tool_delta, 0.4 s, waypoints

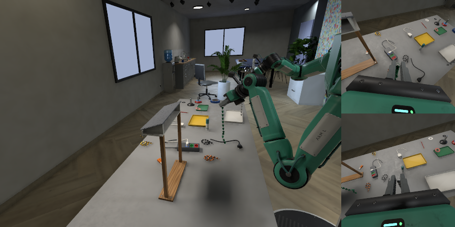R 481 235 1189, -72 62 32, 41 0 91, 13. L 260 290 873, -44 65 63, 82 1 57, 14. Base. Camera 1433, -2 35 94, 100 5 0

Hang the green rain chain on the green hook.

R500499500500500500494 L540452458510505492494
